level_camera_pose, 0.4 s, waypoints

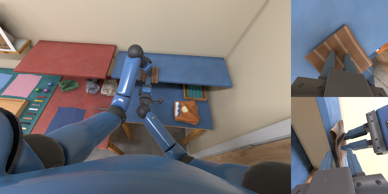R 20 618 488, 13 12 98, 2 -99 12, 36. L 22 605 552, 32 91 26, 63 1 -78, 25. Base. Camera 1755, 0 86 52, 100 0 0
R505655372513512598502401512036 L505651388532591526563501422025 B500500500

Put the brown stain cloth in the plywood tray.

R505655372513512598502401512030 L505652388531591526562500422025
